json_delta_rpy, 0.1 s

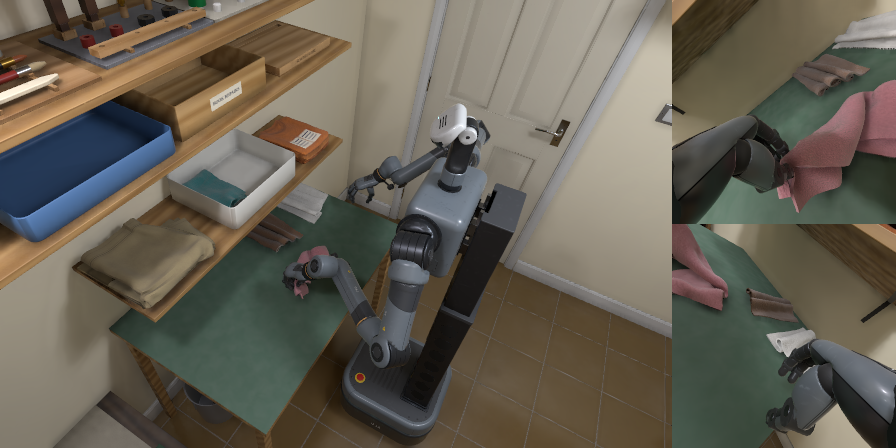R 439 -344 100, 5 2 -100, 89 45 5, 48, tips 17 14 124, 27 79 125, 6 79 124, -15 79 121. L 439 196 101, 4 0 -100, -100 2 -4, 3, tips 17 -41 123, 25 -64 124, 6 -57 127, -13 -53 121. Base. Camera -58 998 1365, 29 -64 -71, -88 -47 7

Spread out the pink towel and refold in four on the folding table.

{"left": {"position": {"x": 0.3, "y": 11.1, "z": -9.0}, "rotation": {"roll": -0.2, "pitch": 0.4, "yaw": 0.0}, "grip": 0.00}}
